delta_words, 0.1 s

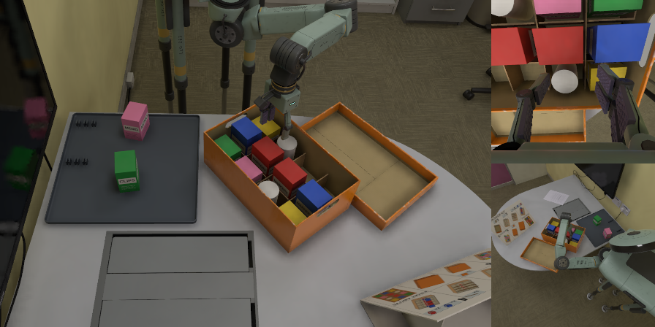R 145 921 860, 0 100 -1, -60 0 80, 67. Base. Camera 1098, 5 79 62, 100 -6 0

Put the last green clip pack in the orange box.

R left 52 up 4 near 11 cw 3 B500500500
